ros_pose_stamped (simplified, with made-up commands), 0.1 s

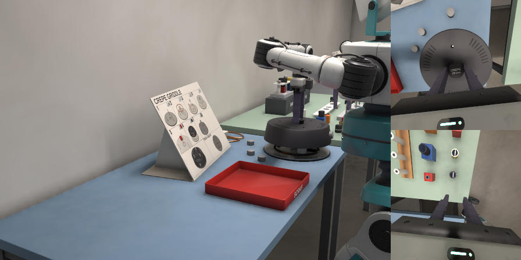R 354 -443 137, 0 0 -100, -99 -15 0, 45. L 390 -104 133, 0 0 -100, 24 -97 0, 49. Base. Camera -369 1375 502, 64 -73 -25, -75 -66 0
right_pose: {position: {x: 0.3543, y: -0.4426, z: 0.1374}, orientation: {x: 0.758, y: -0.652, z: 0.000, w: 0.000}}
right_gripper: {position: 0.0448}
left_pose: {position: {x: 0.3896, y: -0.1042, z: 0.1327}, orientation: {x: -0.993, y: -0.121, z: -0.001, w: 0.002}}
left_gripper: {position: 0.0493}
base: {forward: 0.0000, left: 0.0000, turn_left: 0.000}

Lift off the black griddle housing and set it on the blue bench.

right_pose: {position: {x: 0.3541, y: -0.4425, z: 0.1376}, orientation: {x: 0.758, y: -0.652, z: 0.000, w: 0.000}}
left_pose: {position: {x: 0.3886, y: -0.0912, z: 0.1795}, orientation: {x: -0.993, y: -0.121, z: -0.002, w: 0.001}}
left_gripper: {position: 0.0393}
